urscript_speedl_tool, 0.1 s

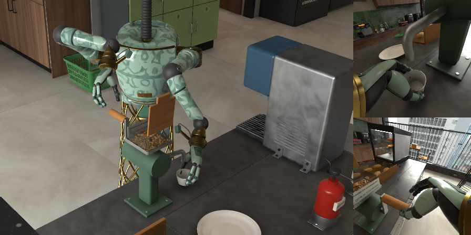R -195 772 1484, 40 82 -41, -72 0 -70, 46, tips 13 10 105, 18 69 105, 3 69 105. L 62 1043 1444, -49 84 -22, -40 0 92, 53, tips 13 -11 104, 17 -82 106, 4 -71 105. Camera 1083, 2 49 87, 100 -3 0

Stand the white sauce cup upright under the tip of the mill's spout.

speedl(in_tool([0.000, 0.000, 0.000, 0.00, 0.00, 0.00]), a=5) # right
rq_move(109) # right
set_thumb([0.000, 0.000, 0.000]) # right
set_index([0.000, 0.000, 0.000]) # right
set_middle([0.000, 0.000, 0.000]) # right
speedl(in_tool([-0.010, 0.009, 0.062, 0.00, 0.00, 0.00]), a=5) # left
rq_move(135) # left
set_thumb([0.000, 0.000, 0.000]) # left
set_index([-0.011, -0.013, -0.007]) # left
set_middle([0.005, -0.009, 0.009]) # left
